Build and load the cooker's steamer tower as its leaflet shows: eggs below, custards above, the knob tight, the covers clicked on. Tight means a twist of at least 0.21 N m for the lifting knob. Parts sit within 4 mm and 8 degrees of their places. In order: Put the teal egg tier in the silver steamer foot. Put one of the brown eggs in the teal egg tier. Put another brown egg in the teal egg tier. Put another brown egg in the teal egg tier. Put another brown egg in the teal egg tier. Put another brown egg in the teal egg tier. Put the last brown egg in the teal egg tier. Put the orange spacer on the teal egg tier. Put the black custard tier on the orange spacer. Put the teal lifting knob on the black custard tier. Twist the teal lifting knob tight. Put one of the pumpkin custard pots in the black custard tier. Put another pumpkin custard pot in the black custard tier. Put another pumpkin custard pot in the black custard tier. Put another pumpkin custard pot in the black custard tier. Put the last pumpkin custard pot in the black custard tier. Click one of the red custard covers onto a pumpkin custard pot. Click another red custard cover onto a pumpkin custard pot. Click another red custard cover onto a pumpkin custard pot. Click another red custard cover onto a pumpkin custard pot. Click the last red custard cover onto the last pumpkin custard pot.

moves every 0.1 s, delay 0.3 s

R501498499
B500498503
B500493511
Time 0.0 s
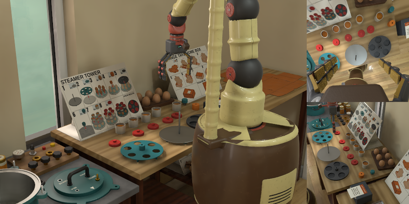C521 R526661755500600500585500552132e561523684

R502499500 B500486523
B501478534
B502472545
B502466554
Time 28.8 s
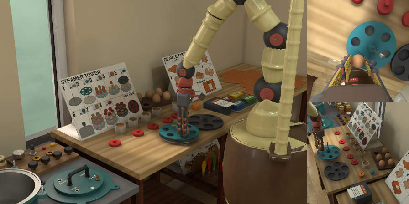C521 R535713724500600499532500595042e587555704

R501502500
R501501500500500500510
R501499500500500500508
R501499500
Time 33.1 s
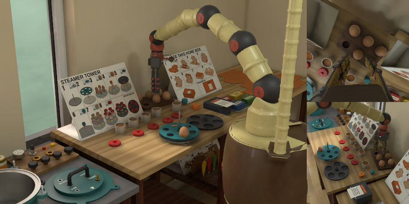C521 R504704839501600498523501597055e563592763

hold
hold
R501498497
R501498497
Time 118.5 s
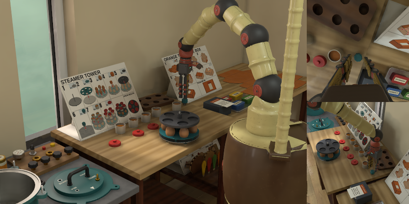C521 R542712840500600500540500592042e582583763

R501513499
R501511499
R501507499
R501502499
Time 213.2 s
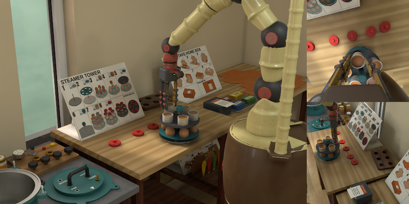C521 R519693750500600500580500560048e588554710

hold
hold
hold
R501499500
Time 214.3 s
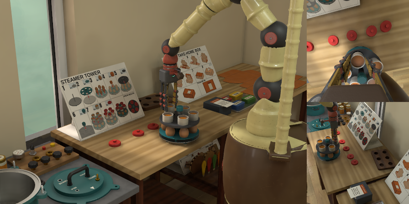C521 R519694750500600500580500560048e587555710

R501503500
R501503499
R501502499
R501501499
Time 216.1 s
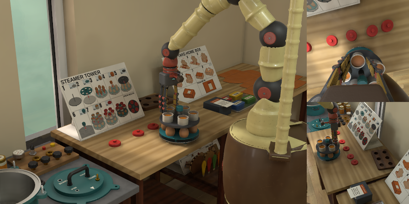C521 R519697750501600500580500560056e585556711

R500483543
R500493550
R500509549
R500522543
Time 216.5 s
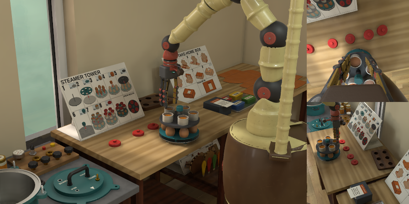C521 R519689757500600499580500560050e587554712

R501536530
R501544519
R501543508
R501536502
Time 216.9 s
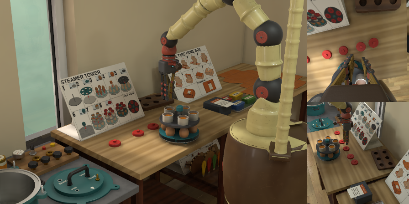C521 R518693778501600498580501560025e581559724

R501526499501500501500
R501517498
R500507499
R501502498
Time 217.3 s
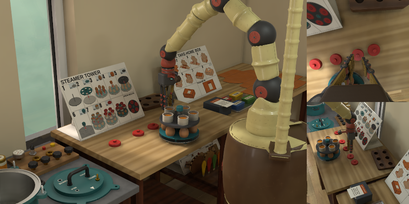C521 R518710784501600499580500560025e574568733

hold
hold
hold
hold
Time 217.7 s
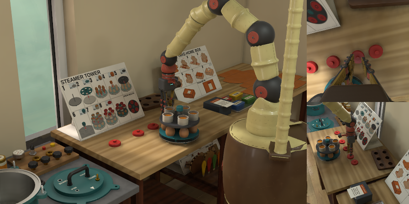C521 R518716783500600499580500560025e572570735

hold
R501498498
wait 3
R500502499
R500506498
R500509498
R500509499
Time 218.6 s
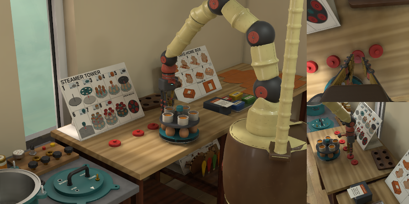C521 R518716783500600499580500560025e572571735

R501507499
R501505499
hold
hold
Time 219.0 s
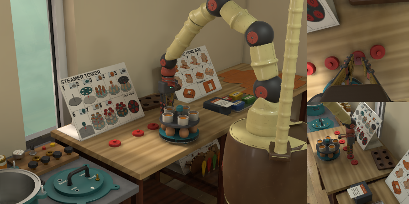C521 R518720783500600499580500560025e570573736

hold
R501499499500500500481
hold
hold
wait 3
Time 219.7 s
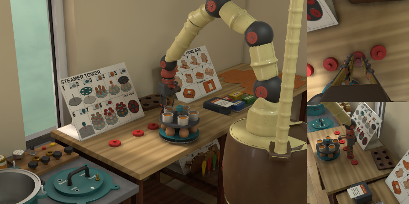C521 R518721783500600499580500560025e570573736

hold
hold
hold
hold
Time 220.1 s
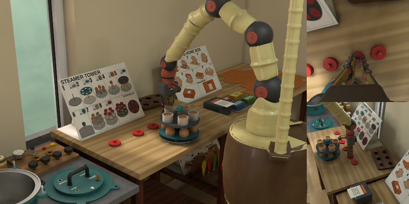C521 R518721783500600499580500560014e570573736

hold
hold
R500491499
R500483499
R501471498
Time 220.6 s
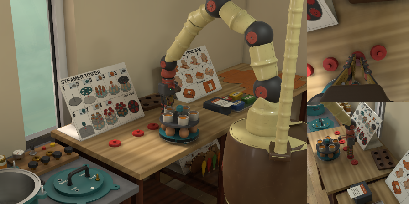C521 R518721783500600499580500560013e570573736

R502461496
R505453492
R508451487
R512452480
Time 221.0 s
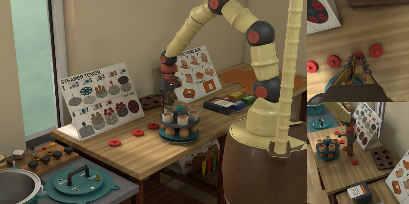C521 R518713783500600499580501560013e572570734

R516456473
R520461467
R522467464
R524473460
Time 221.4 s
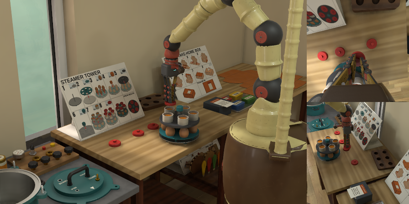C521 R522693776500600500580501560013e583559724

R525477458
R527483456
R527489455
R526499458
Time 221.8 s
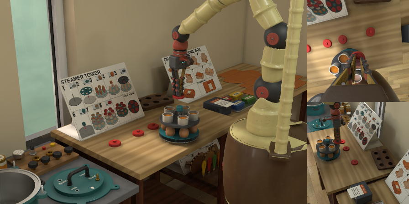C521 R532680761500600500580500560013e597551709

R522508463
R516518474
R510524485
R505522494
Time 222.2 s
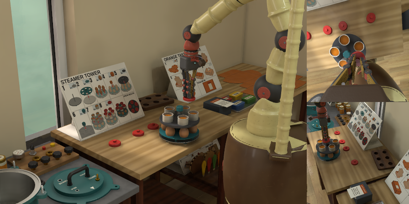C521 R543677743500600500580500560013e612547696

R502515499
R502506500
hold
hold
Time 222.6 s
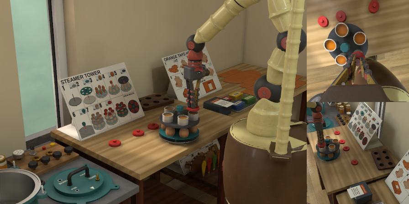C521 R546687737501600499580500560013e613548695

hold
hold
R501500501
hold
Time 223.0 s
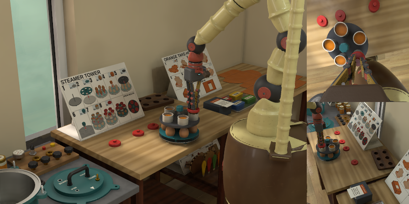C521 R546688737500600499580500560013e612548696

R501499501
hold
hold
R501501500
R501504499
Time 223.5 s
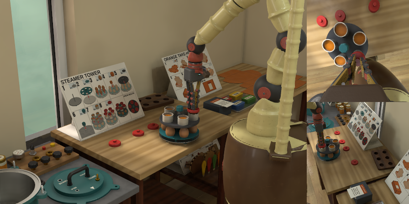C521 R546688737500600499580500560013e611548696

R501505499
R501504500
R501504500
R501504500
R501504500
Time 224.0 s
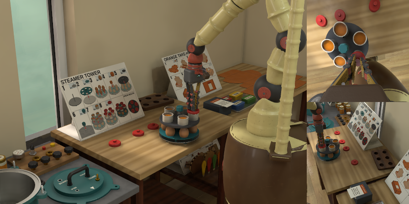C521 R546690737500600499580500560013e610549697

R501505500
R501507500
R501509500
R501509500
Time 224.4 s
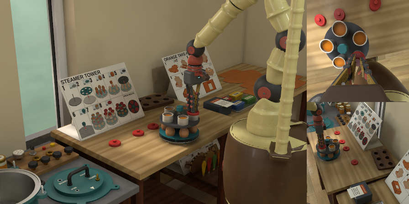C521 R546691737500600499580500560013e609549698

hold
hold
R501503500
R502499500500500500510
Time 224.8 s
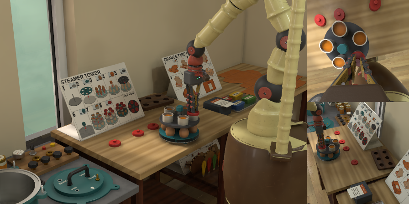C521 R546692737500600499580500560013e608549698

R502498500500500500508
hold
hold
hold
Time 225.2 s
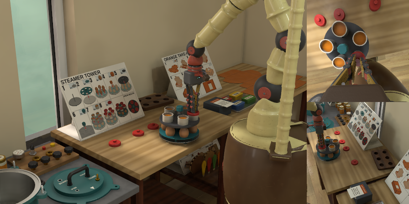C521 R546692737500600499580500560013e609549698

R501498500
hold
hold
hold
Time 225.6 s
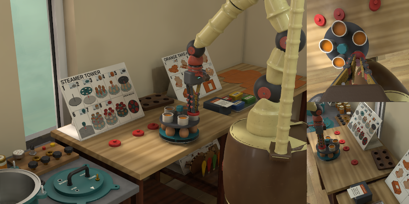C521 R546692737500600499580500560014e609549697

hold
R501497500
R501491501
R500485505500500500503
R497482516500499500500
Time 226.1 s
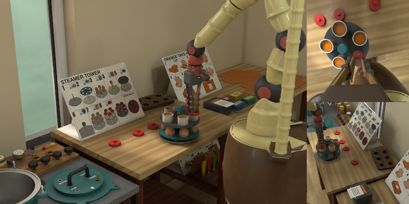C521 R546691737500600499580500560022e609549697

R494483529500497500500
R490489542500495500500
R488497551500493500500
R488504554500493500500
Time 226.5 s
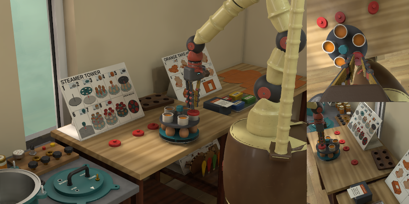C521 R546686740500600500580500560022e611548697

R488507554501493500500
R488511552501492500500
R489515550501492500500
R489520548502493500500
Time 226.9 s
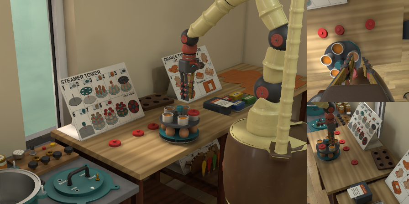C521 R540685760500600498574501567025e601550707

R489525546502493500500
R490532540501493500500
R492537533501493501500
R495537521502494501500
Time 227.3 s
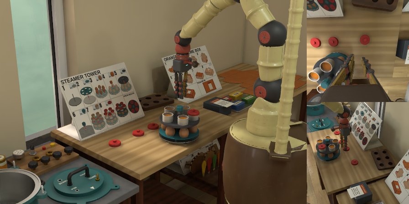C521 R534692783501600498566501575025e590557724

R498533510502495501500
R500525502502496501500
R501517499
R501507499501499500500
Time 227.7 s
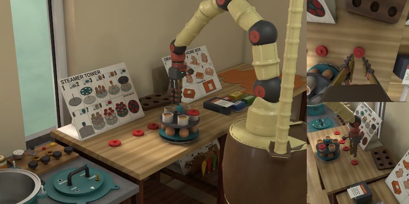C521 R530707798501600498559502581025e580568738

hold
hold
hold
hold
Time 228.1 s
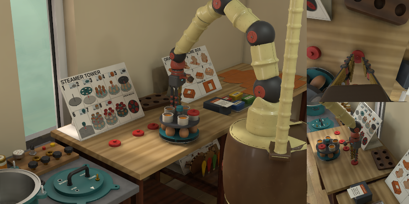C521 R530716799500600499555501583025e577572742

hold
R500498497
hold
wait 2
R501502499
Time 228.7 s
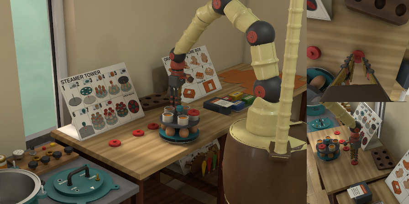C521 R530716798500600499555501583025e577572742

R501506499
R501509498
R501509499
R501507499
R501505499
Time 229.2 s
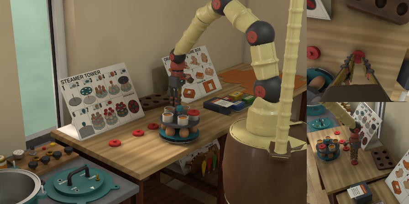C521 R530717798501600499555501583025e577572742

hold
hold
R500499499500500500482
hold
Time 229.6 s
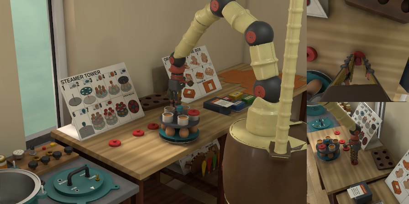C521 R530721798501600499555501583025e576574744

hold
hold
hold
hold
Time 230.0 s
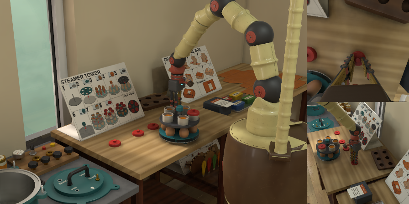C521 R530721798501600499555501583025e575575744

hold
hold
hold
hold
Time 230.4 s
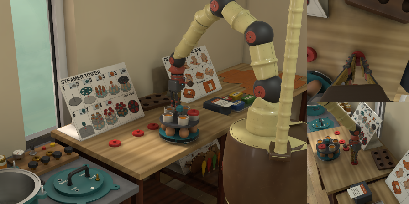C521 R530721798501600499555501583014e575575744

R501498499
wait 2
R501491499
R501482499
R501469497
R501460494
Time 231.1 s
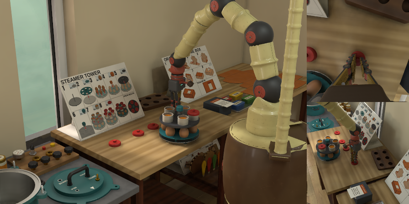C521 R530721798501600499555501583014e575575744

R502453486
R504452477
R506456467
R507463460
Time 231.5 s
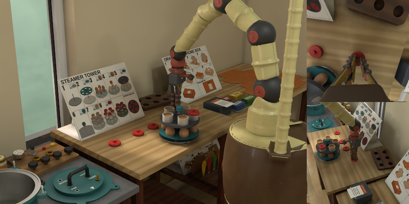C521 R530708796500600499555501583014e581566736

R507470454
R507475451
R508481449
R508487449499500500500
